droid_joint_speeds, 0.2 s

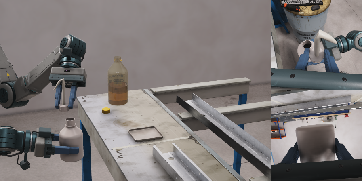R joints 20 -10 87 46 -46 -54, 743 -37 1120, 78 60 -17, -61 79 0, 71. L joints 44 -15 87 29 -105 133, 699 -15 1241, 24 -67 -71, -94 -34 0, 32. Torso joints 943. Camera 1484 -1106 1771, -41 84 -34, 90 44 0

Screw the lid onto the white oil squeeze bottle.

[0.00, 0.00, 0.00, 0.00, 0.00, 0.00, 0.44, 0.11, -0.10, -0.27, -0.25, 0.30, 0.06, 0.79, 0.000]
